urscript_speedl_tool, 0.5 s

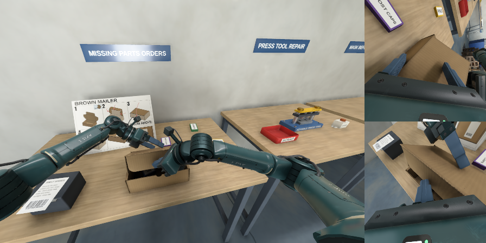R -96 358 320, -72 64 27, 36 1 93, 0. L -122 380 446, 78 62 11, 57 -61 -56, 93. Base. Camera 490, 0 48 88, 100 0 0

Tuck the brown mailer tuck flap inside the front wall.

speedl(in_tool([-0.041, -0.019, 0.016, 0.00, 0.00, 0.00]), a=5) # right
rq_move(254) # right
speedl(in_tool([-0.012, 0.001, 0.004, 0.16, 0.16, 0.28]), a=5) # left
rq_move(40) # left
set_base([0.000, 0.000, 0.000])
